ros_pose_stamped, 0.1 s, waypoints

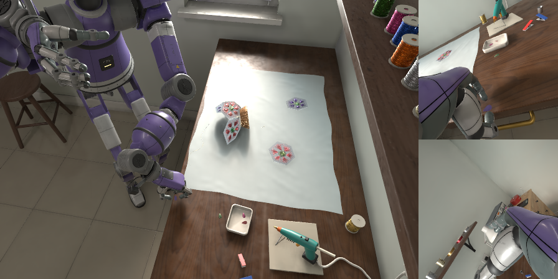R 474 -99 1309, 62 78 -10, 78 -62 2, 96, tips 15 -12 123, 21 106 124, 4 106 125, -13 107 122. L 537 -29 750, 9 -5 -99, -49 -87 0, 13, tips 17 -27 106, 17 -67 107, 6 -43 74, -10 -40 66. Camera 956 -173 1590, -52 36 -78, 57 82 -1
right_pose: {position: {x: 0.4744, y: -0.0995, z: 1.3087}, orientation: {x: -0.665, y: -0.328, z: -0.608, w: 0.283}}
right_gripper: {position: 0.0960}
right_thumb: {thumb_x: 0.0150, thumb_y: -0.0121, thumb_z: 0.1231}
right_index: {index_x: 0.0211, index_y: 0.1057, index_z: 0.1242}
right_middle: {middle_x: 0.0040, middle_y: 0.1064, middle_z: 0.1253}
right_ring: {ring_x: -0.0125, ring_y: 0.1067, ring_z: 0.1216}
left_pose: {position: {x: 0.5373, y: -0.0286, z: 0.7504}, orientation: {x: 0.966, y: -0.254, z: 0.048, w: 0.015}}
left_gripper: {position: 0.0131}
left_thumb: {thumb_x: 0.0168, thumb_y: -0.0270, thumb_z: 0.1063}
left_index: {index_x: 0.0172, index_y: -0.0671, index_z: 0.1075}
left_middle: {middle_x: 0.0063, middle_y: -0.0432, middle_z: 0.0738}
left_ring: {ring_x: -0.0100, ring_y: -0.0402, ring_z: 0.0660}

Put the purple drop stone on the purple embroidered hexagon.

right_pose: {position: {x: 0.4746, y: -0.0993, z: 1.3086}, orientation: {x: -0.665, y: -0.327, z: -0.609, w: 0.283}}
right_thumb: {thumb_x: 0.0149, thumb_y: -0.0120, thumb_z: 0.1231}
right_index: {index_x: 0.0211, index_y: 0.1056, index_z: 0.1243}
right_middle: {middle_x: 0.0039, middle_y: 0.1063, middle_z: 0.1253}
right_ring: {ring_x: -0.0126, ring_y: 0.1067, ring_z: 0.1216}
left_pose: {position: {x: 0.5376, y: -0.0282, z: 0.7482}, orientation: {x: 0.965, y: -0.258, z: 0.052, w: 0.011}}
left_gripper: {position: 0.0130}
left_thumb: {thumb_x: 0.0168, thumb_y: -0.0267, thumb_z: 0.1063}
left_index: {index_x: 0.0168, index_y: -0.0668, index_z: 0.1072}
left_middle: {middle_x: 0.0065, middle_y: -0.0432, middle_z: 0.0731}
left_ring: {ring_x: -0.0098, ring_y: -0.0405, ring_z: 0.0646}
